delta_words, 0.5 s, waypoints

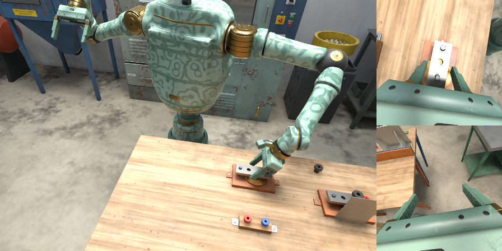R -460 342 907, -16 68 -72, -99 -8 14, 110. L 263 693 552, -46 88 9, 19 0 98, 58. Base. Camera 750, 1 65 76, 100 -2 0

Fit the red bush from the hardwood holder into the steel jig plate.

R right 0 L left 2 up 34 near 7 ccw 3 B500500500
